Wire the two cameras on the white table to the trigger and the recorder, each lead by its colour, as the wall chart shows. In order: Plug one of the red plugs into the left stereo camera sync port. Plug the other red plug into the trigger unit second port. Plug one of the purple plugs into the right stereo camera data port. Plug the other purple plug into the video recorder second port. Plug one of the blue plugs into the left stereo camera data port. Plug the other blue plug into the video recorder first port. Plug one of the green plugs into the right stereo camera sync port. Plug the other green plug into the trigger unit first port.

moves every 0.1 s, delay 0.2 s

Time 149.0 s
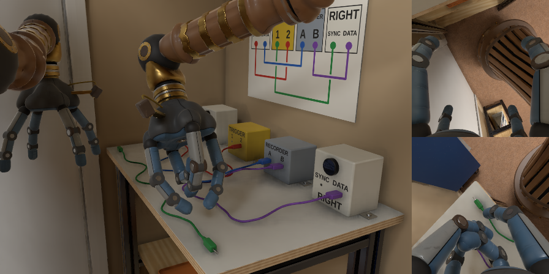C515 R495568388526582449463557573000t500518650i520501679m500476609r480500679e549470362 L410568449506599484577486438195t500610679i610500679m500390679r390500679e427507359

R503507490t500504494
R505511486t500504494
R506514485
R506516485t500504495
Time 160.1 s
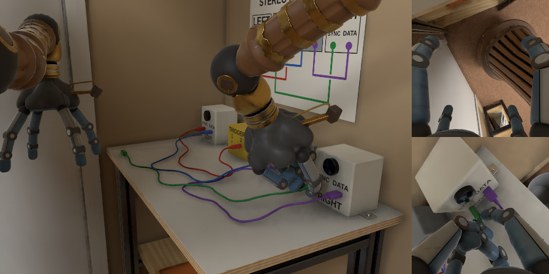C515 R547573414551582526427557462000t500519649i513500679m500476609r487500678e563456328 L410568449506599484577486438195t500610679i610500679m500390679r390500679e427507359

Ri489500495
Ri487500493r507500498
Rt500504496i487499492r508500497
Ri487499492r510499495
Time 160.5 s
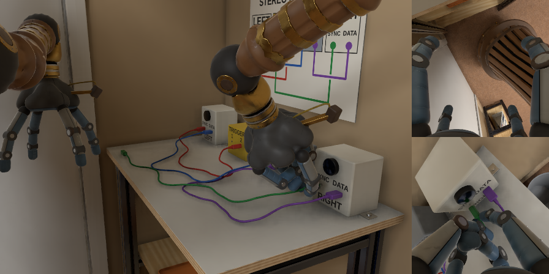C515 R547573414551582526427557462000t500519648i510500679m500476609r488500679e563456328 L410568449506599485577486438195t500610679i610500679m500390679r390500679e427507359

Rt500504497r513499492
Rt500504497i487498492
hold
hold
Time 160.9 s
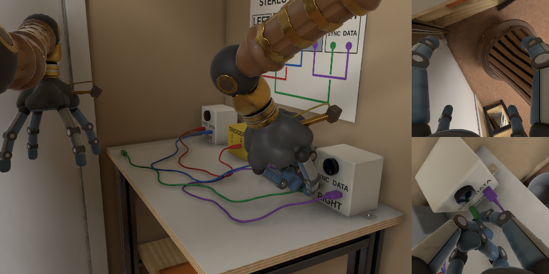C515 R547573414551582526427557462000t500518650i509500678m500475609r488500679e563456328 L410568449506599484577486438195t500610679i610500679m500390679r390500679e427507359

R500498500
R501498500
R503499501500501500500
R504499501
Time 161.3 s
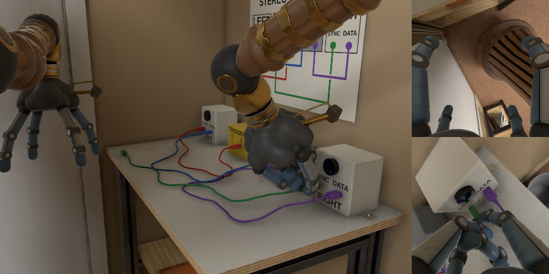C515 R547572414551582526427557462000t500519650i509500678m500476609r488500679e563455328 L410568449506599485577486438195t500610679i610500679m500390679r390500679e427507359

R505499502
R506499502t500504495i493497496r511497494
R507499503i491495494r513495493
R507498503i488492493r513492493
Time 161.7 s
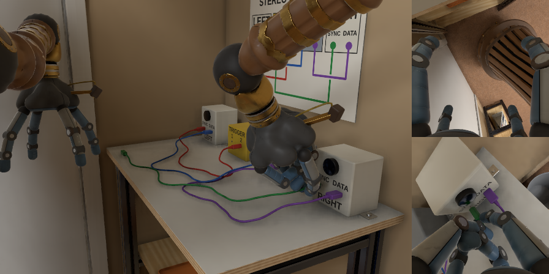C515 R548572414551582525426557463000t500519650i510503678m500476609r488503679e563455328 L410568449506599485577486438195t500610679i610500679m500390679r390500679e427507359

R507498503t500504496i487491492r513491492
R507498502t500504497i487491492r513491492
R506498502501500499500t500504497i487491492r513491492
R506498502
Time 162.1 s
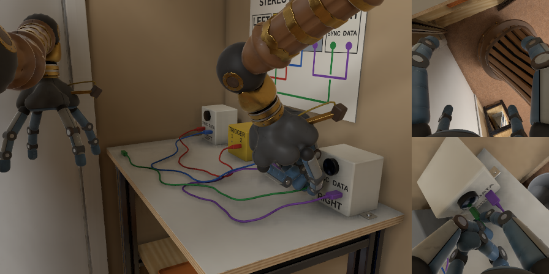C515 R549572415550583525426556463000t500518651i510502678m500476609r489502678e563454328 L410568449506599485577486438195t500610679i610500679m500390679r390500679e427507359

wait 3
R505498502
R503498501
R501498500
R499498499
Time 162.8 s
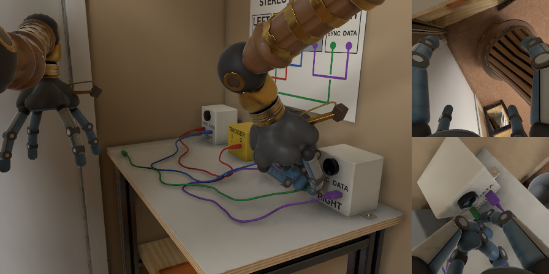C515 R549572415550583526426556463000t500519651i510501678m500476609r489502678e563454327 L410568449506599485577486438195t500610679i610500679m500390679r390500679e427507359

R498498499
R499498499
R499497499
hold
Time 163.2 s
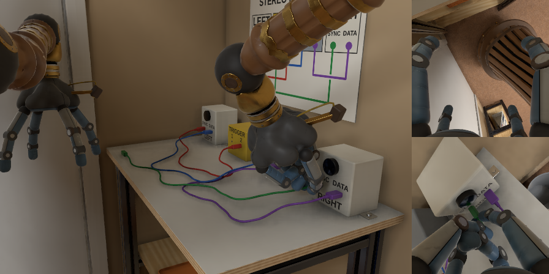C515 R548572414550582526426557463000t500519651i510497678m500476609r489498678e563455327 L411568449506599484577486438195t500610679i610500679m500390679r390500679e427507359

hold
hold
R500498500t500504494i506500501r494500501
hold
Rt500504494i506500501r494500501
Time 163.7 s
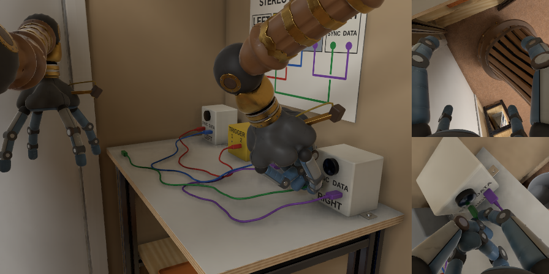C515 R548572414551582526427557463000t500518651i510496678m500476609r489497679e563455327 L410568449506599484577486438195t500610679i610500679m500390679r390500679e427507359

Rt500504494i506500500r494499500
Rt500504495i506501500r495500500
Rt500504496i504502500r498502500
Ri502503501
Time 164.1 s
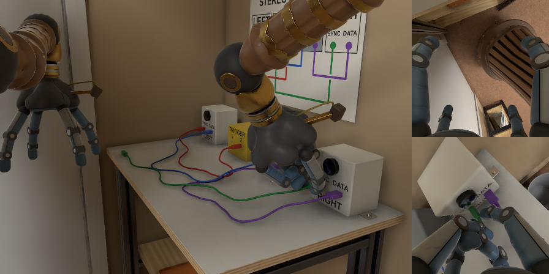C515 R548572414551582526427557463000t500519648i517497678m500476609r481497679e563455327 L410568449506599484577486438195t500610679i610500679m500390679r390500679e427507359

Rt500504497r501502500
Rt500504497
Rt500504497r500501500
hold
Rt500505494
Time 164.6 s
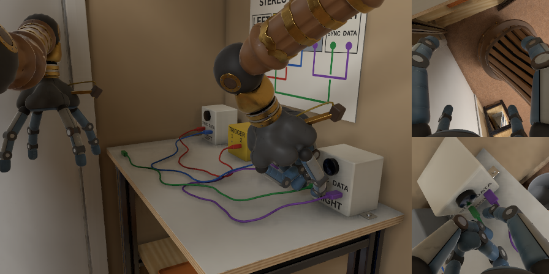C515 R548572414551582526427557463000t500518651i520500679m500476609r480499679e563455327 L410568449506599484577486438195t500610679i610500679m500390679r390500679e427507359

Rt500504494
R498496499t500504494
R496492499t500504494
R493488502500498500500
R488485505500496500500
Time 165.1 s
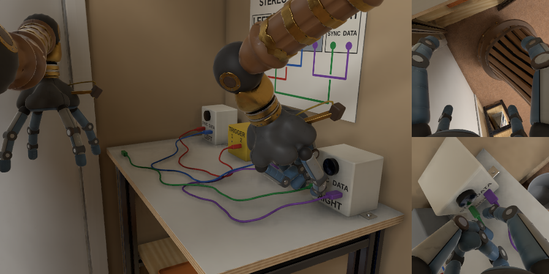C515 R548571414551582526427557463000t500519649i520500679m500476609r480500679e563455327 L410568449506599484577486438195t500610679i610500679m500390679r390500679e427507359

R479484511500493500500t500504496
R470485518500489500500
R463488524500486500500t500504497
R459491528500483500500t500504497
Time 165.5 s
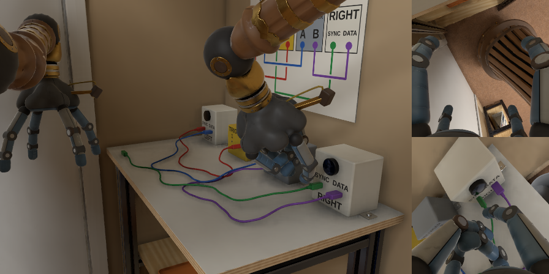C515 R539564419548582532431557455000t500519649i520500679m500475609r480500679e564451331 L410568449506599485577486438195t500610679i610500679m500390679r390500679e427507359

R458493530500482500500t500504498
R458494529500482500500t500504496
R457495529500482500500t500505494
R457496529501482500500t500504494
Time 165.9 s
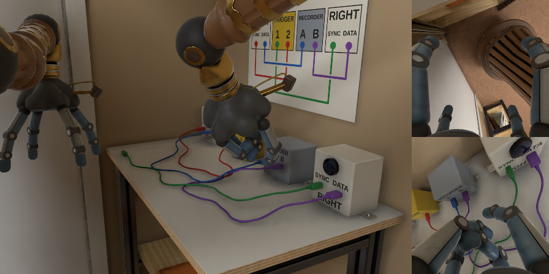C515 R521561431538582542445557439000t500518651i520500679m500476609r480500679e562449345 L410568449506599484577486438195t500610679i610500679m500390679r390500679e427507359

R457497530501482500500t500504494
R457498529500482500500t500504494
R457498529500482501500
R458499530500482501500
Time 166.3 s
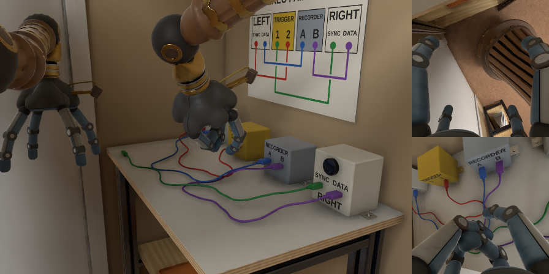C515 R505560443527582551461558428000t500519649i520500679m500476609r480500679e559449356 L410568449506599485577486438195t500610679i610500679m500390679r390500679e427507359

R458500530500482500500t500504496
R458500530500482500500
R458501530500482501500t500504497
R458502530500482501500t500504497
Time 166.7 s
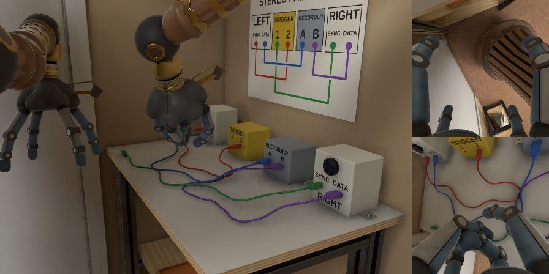C515 R483560458511582556485557419000t500519649i520500679m500475609r480500679e551446376 L410568449506599485577486438195t500610679i610500679m500390679r390500679e427507359

R458503529501482500500t500504498
R458505529501482500500t500504496
R458507530500482501500t500505494
R460508529500482501500t500504494
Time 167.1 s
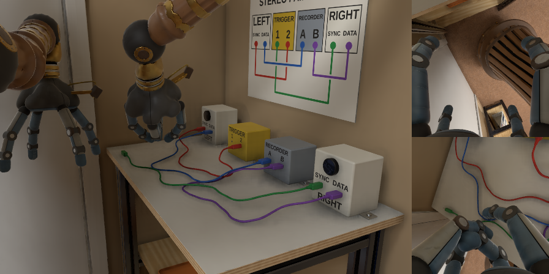C515 R465562471496582557507557418000t500518651i520500679m500476609r480500679e541444391 L410568449506599485577486438195t500610679i610500679m500390679r390500679e427507359

R464509526500484500500t500504494
R470509522500487500500t500504494
R478507515500491501500
R487504509500494501500
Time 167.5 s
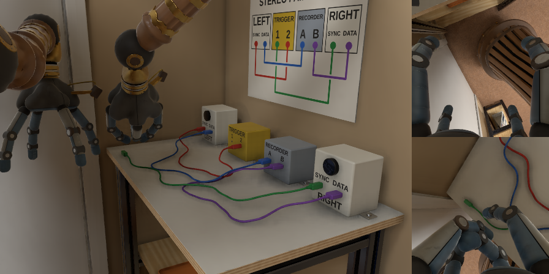C515 R448567483482582554526557422000t500519648i520500679m500476609r480500679e529441405 L410568450506599484577486438195t500610679i610500679m500390679r390500679e427507359

R494501503t500504496
R498500500501499500500t500504497
hold
R500499499t500504497
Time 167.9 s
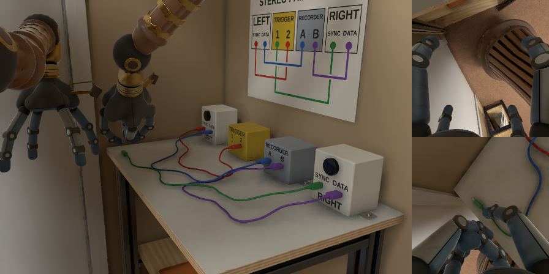C515 R444568485479582553530557424000t500519649i520500679m500475609r480500679e526441408 L410568449506599484577486438195t500610679i610500679m500390679r390500679e427507359

Rt500504497
Rt500504496
R499500501t500505494
R499502502500499500500t500504494
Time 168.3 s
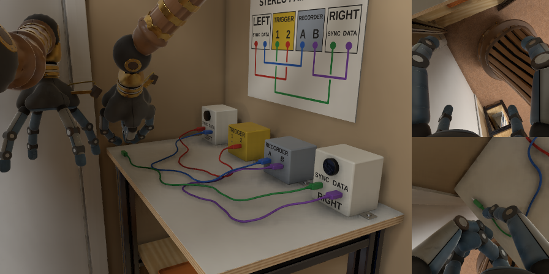C515 R444568485479582553530558424000t500518651i520500679m500476609r480500679e526441407 L410568449506599484577486438195t500610679i610500679m500390679r390500679e427507359

R497505505500498500500t500504494
R496508510500496500500t500504494
R495510513500495500500
R494512515500495500500
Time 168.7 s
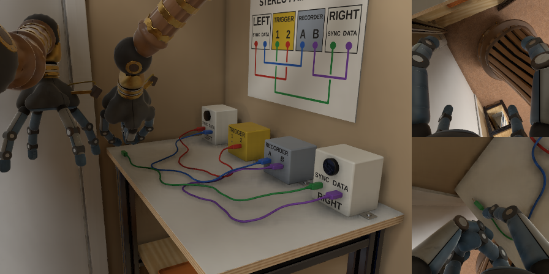C515 R443570488477582553533558425000t500519648i520500679m500476609r480500679e523442409 L410568449506599484577486438195t500610679i610500679m500390679r390500679e427507359

R495513513500495500500t500504496
R496511511500496500500t500504497
R497510507500498500500
R498509503t500504497
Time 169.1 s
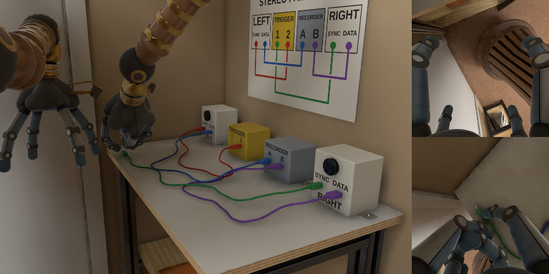C515 R441576494473582551538557427000t500519649i520500679m500475609r480500679e517443414 L410568450506599484577486438195t500610679i610500679m500390679r390500679e427507359

R499506500t500504497
R499503499t500504496
R499501499t500505494
Rt500504494i500501500
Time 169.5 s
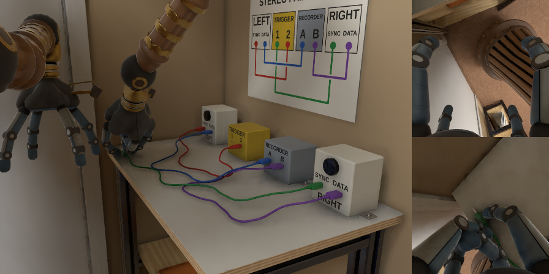C515 R441579495473582550539557428000t500518651i520499679m500476609r480500679e515446414 L410568449506599484577486438195t500610679i610500679m500390679r390500679e427507359

Rt500504494r500501500
Rt500504494i500503499
Rr499502499
Ri488501494r513501493
Rt500504496i487500493
Rt500504497
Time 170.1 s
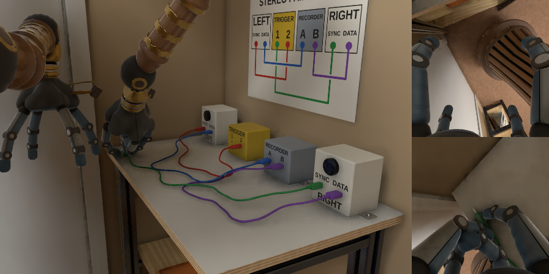C515 R441579495473582550538557428000t500519648i517501677m500476609r483501677e515446414 L410569450506599484577486438195t500610679i610500679m500390679r390500679e427507359

hold
Rt500504497
Rt500504497
hold
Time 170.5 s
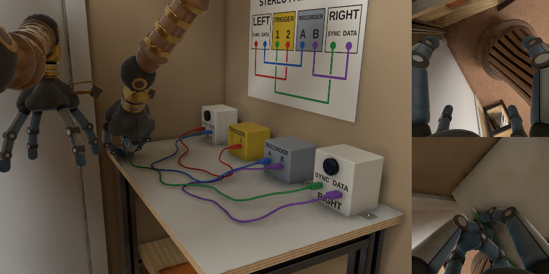C515 R441579495473582550538557428000t500519650i513501675m500475609r486501676e515446414 L410568450506599484577486438195t500610679i610500679m500390679r390500679e427507359

Rt500505494
Rt500504494i494500496r508500496
hold
hold
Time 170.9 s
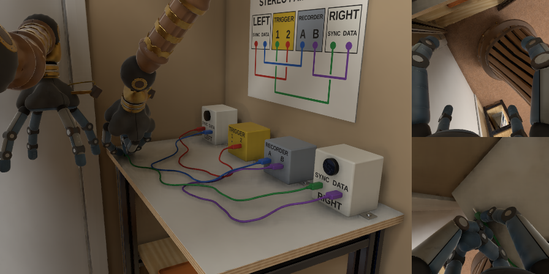C515 R441579495473582550538557428000t500519649i513501675m500476609r486501676e515446414 L410568450506599484577486438195t500610679i610500679m500390679r390500679e427507359

hold
R500497499
R500493499
R501487499500501500500
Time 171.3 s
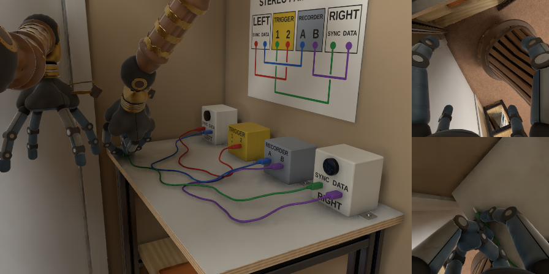C515 R441579495473582550538557428000t500519649i514501675m500476609r487501676e515446414 L410568450506599484577486438195t500610679i610500679m500390679r390500679e427507359

R502482499500502500500
R506479499500506500500
R511478498500510500500
R516479497500513500500
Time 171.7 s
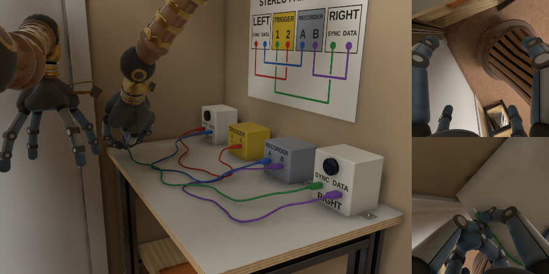C515 R442572495475582552535557426000t500518649i514501675m500475609r487501676e518440414 L410568450506599484577486438195t500610679i610500679m500390679r390500679e427507359

R519481497500516500500
R520486496500517500500
R521489496500518500500
R521491497500518499500
